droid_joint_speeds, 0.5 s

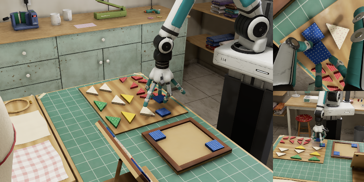R joints 28 27 127 0 26 72, 422 -195 74, 1 0 -100, -18 -98 0, 55, tips 0 -35 147, 105 -34 136, 21 29 146, -21 29 146, -108 -35 134. Torso joints 767. Base. Camera 1314 585 727, -61 -64 -47, -73 69 1

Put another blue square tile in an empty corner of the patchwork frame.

[-0.71, -0.05, 0.16, 0.00, -0.10, 0.83, 0.75, 0.000, 0.000, 0.000, -0.003, 0.000, 0.002, 0.000, 0.000, 0.000, 0.000, 0.000, 0.000, 0.003, 0.001, 0.002, 0.000, 0.000, 0.000, 0.000]
